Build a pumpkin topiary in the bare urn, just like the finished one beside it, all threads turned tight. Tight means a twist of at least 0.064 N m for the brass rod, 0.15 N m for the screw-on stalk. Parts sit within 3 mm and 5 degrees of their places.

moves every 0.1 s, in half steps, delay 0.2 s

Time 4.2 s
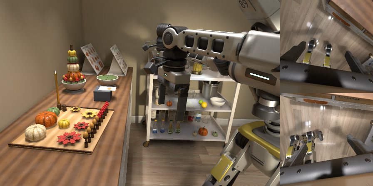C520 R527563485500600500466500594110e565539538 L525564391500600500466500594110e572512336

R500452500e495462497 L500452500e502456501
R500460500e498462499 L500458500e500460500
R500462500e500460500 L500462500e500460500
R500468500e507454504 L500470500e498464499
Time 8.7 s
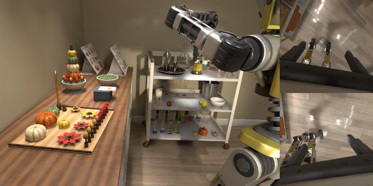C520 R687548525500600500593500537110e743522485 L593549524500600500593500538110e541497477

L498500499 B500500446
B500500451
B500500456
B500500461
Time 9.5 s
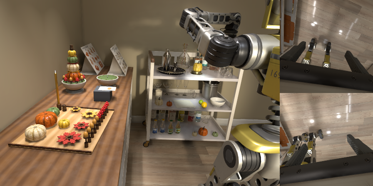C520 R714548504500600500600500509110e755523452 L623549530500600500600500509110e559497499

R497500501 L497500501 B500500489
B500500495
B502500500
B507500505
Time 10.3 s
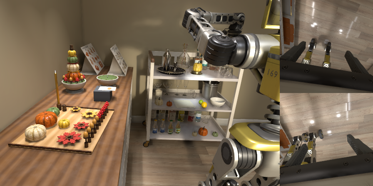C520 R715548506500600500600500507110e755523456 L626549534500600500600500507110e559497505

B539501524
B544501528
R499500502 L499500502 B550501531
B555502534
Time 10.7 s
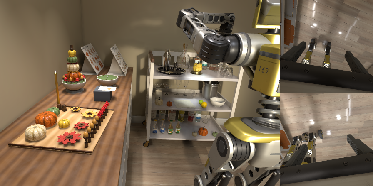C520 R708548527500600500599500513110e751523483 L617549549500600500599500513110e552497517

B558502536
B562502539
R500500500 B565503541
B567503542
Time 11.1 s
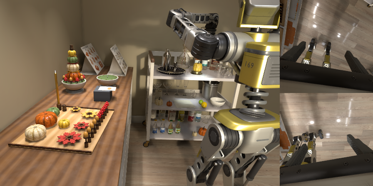C520 R694548560500600500597500524110e741523522 L601549572500600500597500524110e539497533

B569503543
B571503545
B572503545
B571503545
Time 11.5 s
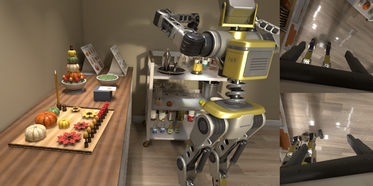C520 R672548598500600500593500537110e723524567 L578549597500600500593500537110e522497551

B570503544
B570503544
B568502543
B565502541
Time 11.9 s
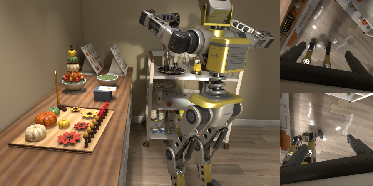C520 R643548633500600500587500549110e699524610 L550549620500600500587500549110e501497566

B562502539
B559502537
B555502534
B550502531
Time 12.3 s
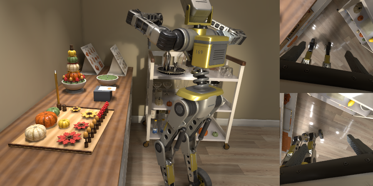C520 R614548662500600500580500560110e672524645 L523549637500600500580500560110e482497578

B545501528
B540501525
B534501522
B528500518
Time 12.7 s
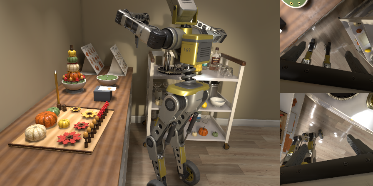C520 R589548681500600500574500567110e650524668 L501549648500600500574500567110e467497584

R504498498 B522500513
B515500509
R501500498 B508500505
hold
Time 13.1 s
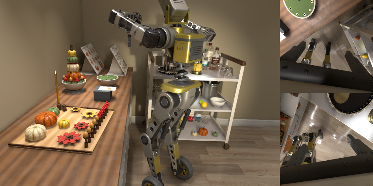C520 R576548691500600500571500570110e639523679 L489549653500600500571500571110e459497587

hold
hold
hold
hold
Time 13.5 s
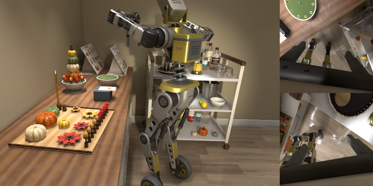C520 R574548691500600500571500571110e639523679 L488549653500600500570500571110e459497587

hold
L502500501501498498500
L506500501502496497500
L512500503502492492500
L519500504503486488500
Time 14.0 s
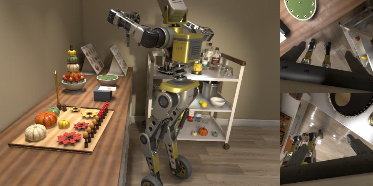C520 R574548691500600500571500571110e639523679 L488549654501600500570499572110e458497587

L523500504505482484500e495498493
L527498505505478480500e493498489
L534496506504474477500e492502490
L537492508505470473500e490504489
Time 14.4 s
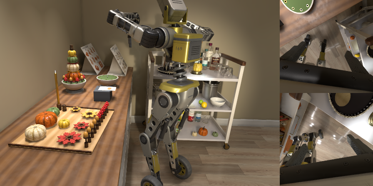C520 R574548691500600500571500571110e638523679 L492549654511599504561490579110e457498586

L541488510503466467500e488506488
L545484510501460463500e488506488
L547478511498456460500e487506486
L547470514494454455500e487508483
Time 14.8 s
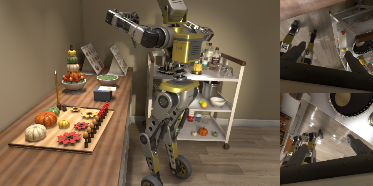C520 R574548691500600500571500571110e639523679 L501547656531594511536477591110e455499584

L547464514492450451500e485508482
L545456517487446446500e484508479
L540446519482444441500e484510479
L533440519477444436500e484510479
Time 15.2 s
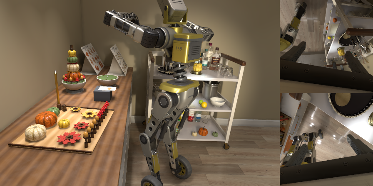C520 R574548692500600500571500571110e638523679 L512540659555580523492478597110e452500580

L525434521473442431500
L517428522466442427500
L506424525462442422500
L491422527458444417500
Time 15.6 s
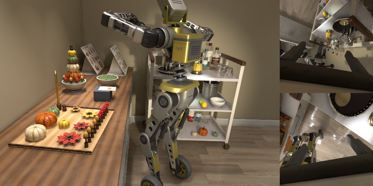C520 R574548691500600500571500571110e638523679 L518526664575552540447512584110e448502575

L477424528454446413500
L465426528452448407500
L452430527451452402500
L437438528448454398500
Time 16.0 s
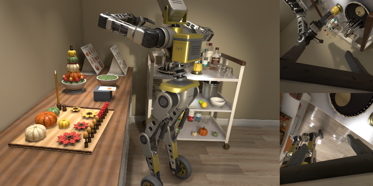C520 R574548691500600500571500571110e638523679 L515509670577519561446572544110e445504569

L425450526448456395500
L416462520448458391500
L410476515450460387500
L408492511452460384500
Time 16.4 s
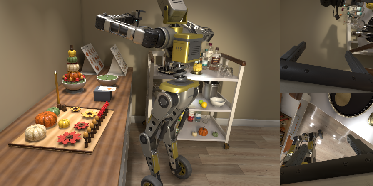C520 R574548691500600500571500571110e638523679 L501496676555495583511599499110e443506563

L407510504455460383500e493510477
L410526496457460384500e493504473
L416540485457460387500e495502474
L426558475459458388500e495504476
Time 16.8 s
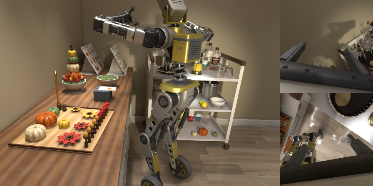C520 R574548692500600500571500571110e639523679 L480496677520494598586549485110e441508557

L439568466460456393500e496504479
L451578457460454398500e496504479
L464582447462452403500e498502480
L476584435462450411500e499500481
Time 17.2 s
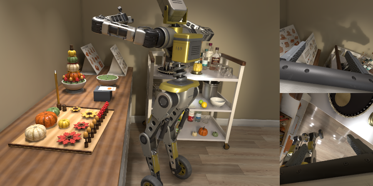C520 R574548691500600500571500571110e639523679 L465509671493521598593467514110e440509552

L490584427460448418500
L498578420460448426500
L506572415459448435500
L513566410459450444500
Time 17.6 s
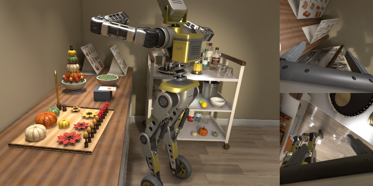C520 R574548691500600500571500571110e639523679 L461527656484557581542430558110e439510547

L519556409461452452500
L520548410462454457500
L521538413463458464500
L522530415463460472500
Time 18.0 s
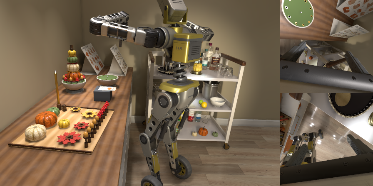C520 R574548691500600500571500571110e639523679 L464541636487584553488445583110e439510543

L519522421465464477500e500504493
L517518427469468482500e500508493
L516512433471472486500e500504493
L514508441474476489500e500502496
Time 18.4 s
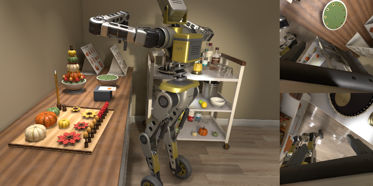C520 R574548691500600500571500571110e638523679 L468547617494596526454474585110e439511540

L512504452476480493500
L510502459481484496500
L508500467486488496500
L503500474490492497500
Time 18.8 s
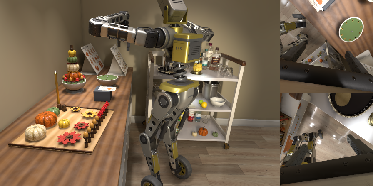C520 R574548691500600500571500571110e638523679 L471549605498600507438493578110e439511539

L502500485494494499500
L501500494496498500500
L501500498
hold
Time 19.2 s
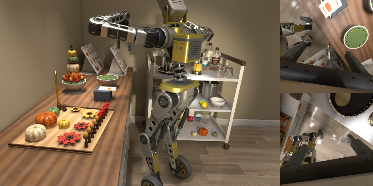C520 R574548691500600500571500571110e638523679 L472549600500600501433499575110e439511538

hold
R494494499496502502500e495502504 L495498488500498500500
R485488498494502503500e487498511 L489494475500496500500e508492467
R460480497489502507500e464502525 L479500453500494500500e509500441
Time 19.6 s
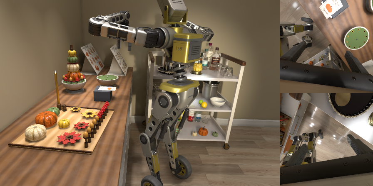C520 R574547691499600499571501570110e638523680 L472548599500600500433500574110e439511537

R427474494480504511500e435506543 L468508428499492502500e514518413
R402476494478506510500e414506552 L459516411499494502500e524528391
R392482495481506509500e412500548 L456522405498496499500
R387486494481506512500 L455524402497496501500
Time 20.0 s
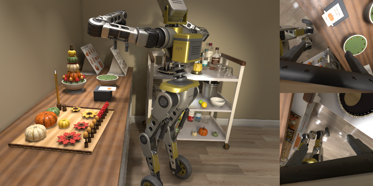C520 R559543691492599487573515567110e625524688 L465550585499600500430500571110e443513519

R387486494478506515500e420494530 L457526403499494502500
R386488496475506515500e420496522 L457526403499494502500
R385486495475508515500e418500517 L458528401497494501500
R385486495475508515500 L458530401497494501500
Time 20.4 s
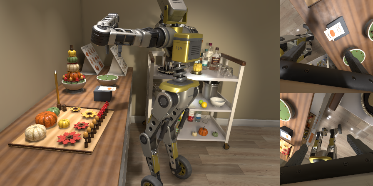C520 R535540689482594470573533560110e606524695 L456556563499600499427500568110e456521495

R386486496477508516500 L460530402499494502500
R387486494477508516500 L463532402499494502500
R386486496477506516500 L465534401497494501500e587496451
R385486498478506515500 L467536402497494501500e584484459
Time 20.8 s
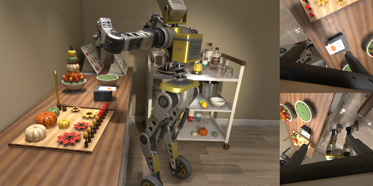C520 R509536688471584455572551548110e587524696 L447562541498600499424500565110e475527479

R388488497481506512500 L468536400499494502500e578490469
R400492497481506512500 L470538401499494502500e565500480
R418496498481506512500 L471540402499494502500e555504486
R446502501484506511500 L476540403499494502500e544500491
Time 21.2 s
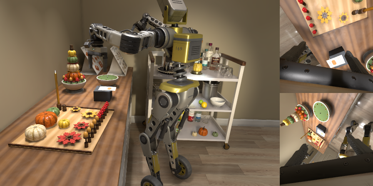C520 R485534687462573443568564536110e567523693 L440571519498600497421500561110e492525471

R471506502489504507500 L479542402497494501500e539502493
R490504501494502506500 L479542402497494501500e531504495
L479544402499494502500e525506496
L483546402499494502500e517508498
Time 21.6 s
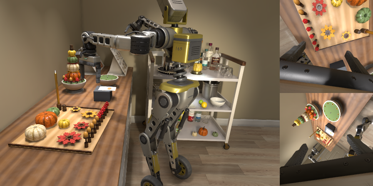C520 R477534687456565438565571528110e561525691 L434580498498600496418500557110e501525469

L485548403499494502500e507510500
L485550403499496502500e497510501
L485550403497496501500e495510501
L486550406497496501500e482516503
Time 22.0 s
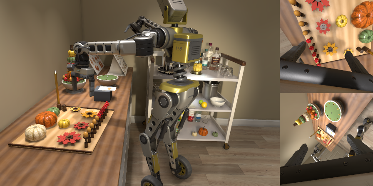C520 R477535687456565438565571528110e562525691 L431591476498600496416500554110e503527469

L485554408499496502500
L485556410499494502500
L484558412499494502500
L487558423499494502500
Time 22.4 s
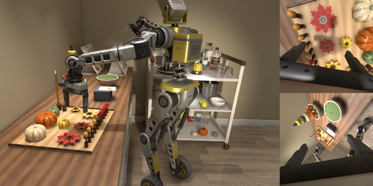C520 R477534687455565438565571528110e562525691 L428603455498600495414500551110e498531470

L487556439499494502500
L490546462497496501500
L493534480497498501500
L498520492
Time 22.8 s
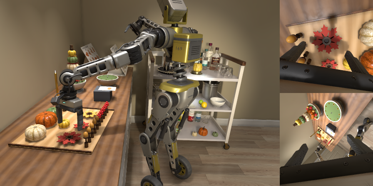C520 R477534687456565438565571528110e562525691 L426615441497600495412500548110e489538474

L498506499
hold
hold
L499510502
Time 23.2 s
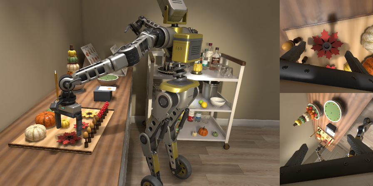C520 R477534687456565438565571528110e562525691 L426617440497600494412500547110e488539475

L500520504
L499530506
L498536503
L499532502
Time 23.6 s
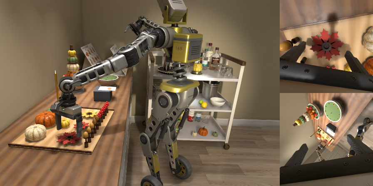C520 R477534687456565438565571528110e562525691 L426622440497600494412500547110e487541475

L499522502
hold
hold
hold
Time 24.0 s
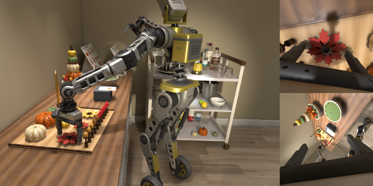C520 R477534687456565438565571528110e562525691 L425627441497600494412500547110e485544477

L500500500499498502473
hold
L500500500502500501500
L500500500
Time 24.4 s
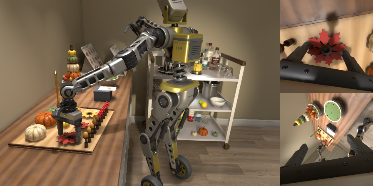C520 R477534687456565438565571528110e562525691 L425626441496600493411500547093e486544477

hold
hold
hold
hold
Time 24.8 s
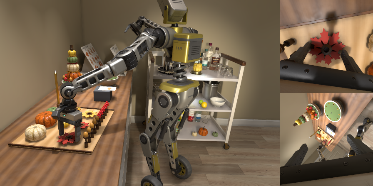C520 R477534687456565438565571528110e562525691 L425626441496600494412499547085e486544477

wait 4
L499486502
L500470504500502500500
L501462519500512500500
L497460537500522500500
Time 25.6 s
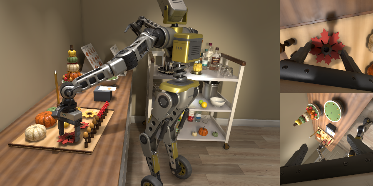C520 R477534687456565438565571528110e562525691 L425624441496600494412499547084e487542476

L494460557500530500500
L492464574500534500500
L491468590500534500500
L491470599501532498500
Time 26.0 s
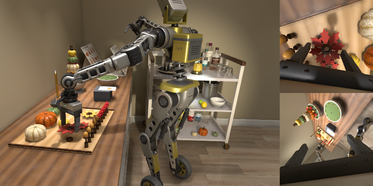C520 R477534687456565438565571528110e562525691 L424616451495600495422499562084e493536472

L490472603501530498500e504490498
L489476605500526500500e493494500
L491478606500524500500e487492502
L491480606503524499500e478496506
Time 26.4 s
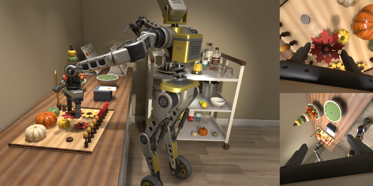C520 R477535687456565438565571528110e562525691 L422609473494600496439500579084e494533471

L489482605503526499500
L489484605500528500500
L493484607500530500500
L496484606500532500500
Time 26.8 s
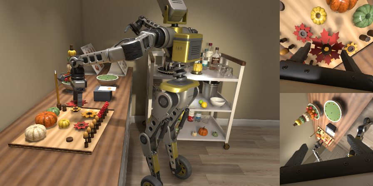C520 R477534687456565438565571528110e562525691 L420605496494600497455500589084e488531473

L496486606501534498500e450500522
L497488607503534499500
L498488606502534501500
L503490606500534500500
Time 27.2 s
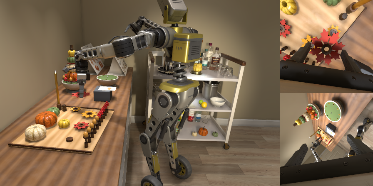C520 R477535687456565438565571528110e562525691 L419601520493600499479500598084e477530478

L504490609500534500500
L505492607500534500500
L506492608501534498500
L509494607501534498500
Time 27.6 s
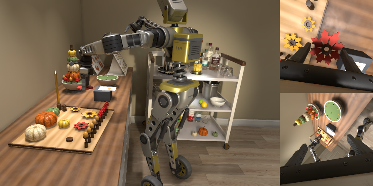C520 R477534687456565438565571528110e562525691 L420599543493600500505500600084e463526488

L509496607502534501500
L512496607502534501500
L514496608500534500500
L515500606500534500500e455486589
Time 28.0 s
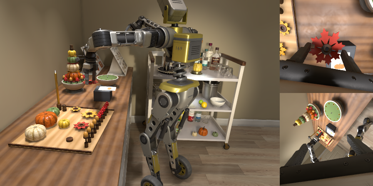C520 R477534687456565438565571528110e562525691 L422598567494600502531500595084e449523503

L517502605503534499500e462486589
L517500605502532501500e469488593
L520502604500526500500
L519502606500522500500
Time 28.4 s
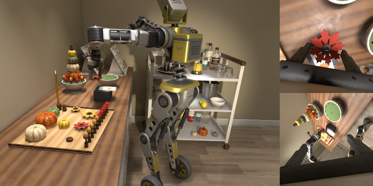C520 R477534687456565438565571528110e562525691 L426598591495600504554499584084e440520524

L521502607500520500500
L522504605502522501500
L520506604502526501500e504504595
L519506602502530501500e511504599
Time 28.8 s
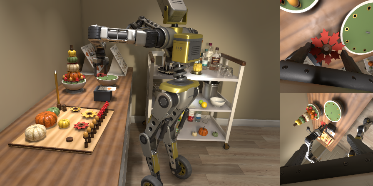C520 R477534687456565438565571528110e562525691 L430599614495600504568500573084e438521546

L519506594500532500500
L517508582501534498500
L511506560503530499500
L507506536502526501500
